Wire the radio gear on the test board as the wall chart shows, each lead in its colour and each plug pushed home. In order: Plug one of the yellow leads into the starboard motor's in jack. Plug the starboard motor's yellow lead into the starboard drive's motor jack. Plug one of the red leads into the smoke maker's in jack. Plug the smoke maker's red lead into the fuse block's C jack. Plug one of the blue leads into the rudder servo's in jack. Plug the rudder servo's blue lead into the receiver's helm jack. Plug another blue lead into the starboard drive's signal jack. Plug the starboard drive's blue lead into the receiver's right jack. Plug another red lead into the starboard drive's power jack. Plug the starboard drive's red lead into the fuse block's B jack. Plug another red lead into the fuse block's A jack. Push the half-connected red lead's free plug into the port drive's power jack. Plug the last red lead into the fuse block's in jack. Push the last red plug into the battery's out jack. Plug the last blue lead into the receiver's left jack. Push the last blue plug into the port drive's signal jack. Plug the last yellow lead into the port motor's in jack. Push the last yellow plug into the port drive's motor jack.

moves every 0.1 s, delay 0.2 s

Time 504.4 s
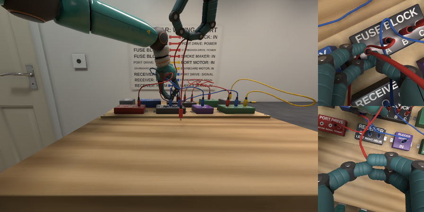C512 R521471334486590541596503526000t500493629i512503630m488503631e598427286 L514517378526591533587493451000t500503643i512485646m488501644e444461309 E500513

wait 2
Lt500482489i500519492m500511493
Lt500496496i500509496m500498498
Lt500512501i500498499m500485501
Lt500518502i500494500m500481502
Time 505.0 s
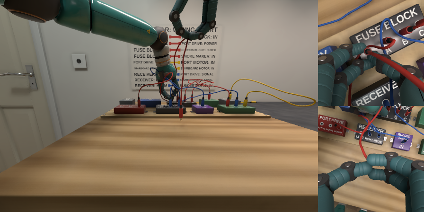C512 R521471334486590541596503526000t500493629i512503630m488503631e598427285 L514517378525591532587493451000t500503643i512485646m488501644e444461309 E500513

Lt500519503i500493501m500482503
Lt500511502i500494501
Lt500504501i500498501
hold
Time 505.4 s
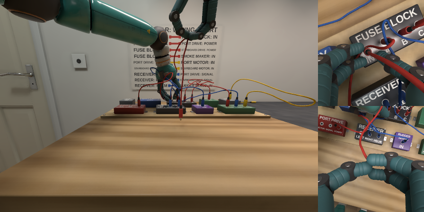C512 R521471334486590541596503526000t500493629i512503630m488503631e598427285 L514517378526591532587493451019t500519645i512481646m488484646e444461309 E500513

L498498497
L495492492
L493488489t500500499
L493487486
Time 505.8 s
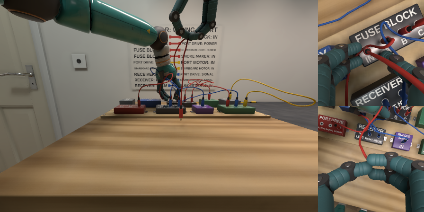C512 R521471334486590541596503526000t500493629i512503630m488503631e598427285 L514517378526591532587493451026t500523646i512479647m488480646e444461309 E500513

L492487485
L492486485
L494489488
Lt500500501
